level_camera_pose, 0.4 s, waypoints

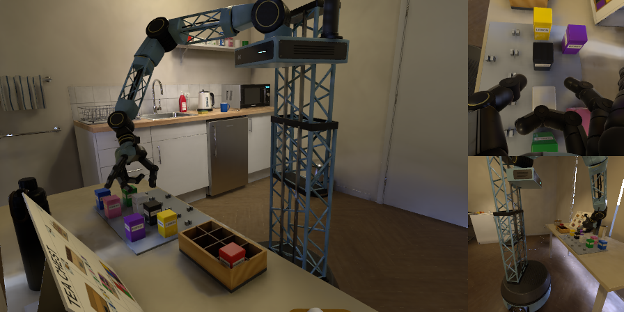R -349 355 962, 38 73 -57, -79 -6 -61, 61, tips 0 -43 176, 30 115 165, 0 40 179, -30 -26 119. Base. Camera 481, 0 25 97, 100 2 0
R413589490538573443421494439061t500500500i500500500m500500500r500500500 B500500500

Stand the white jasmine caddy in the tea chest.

R409589494539573444422494438060i500501499r500500501 B500500499
